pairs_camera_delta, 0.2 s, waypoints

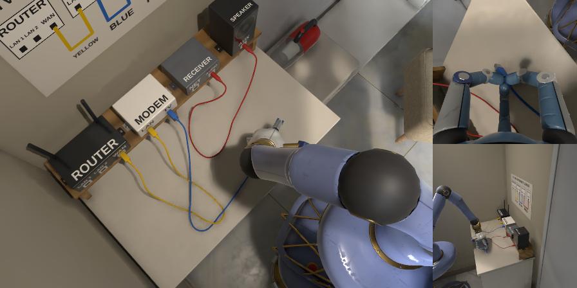R 153 -18 1009, 27 -22 94, -40 86 31, 6, tips 0 -11 131, 10 5 131, -10 5 131. Camera 996, -1 -28 -96

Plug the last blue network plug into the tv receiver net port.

position x=+0 y=+0 z=+0 grip=-6 thumb thumb_x=+0 thumb_y=+3 thumb_z=-1 index index_x=-6 index_y=-3 index_z=-3 middle middle_x=+6 middle_y=-3 middle_z=-3
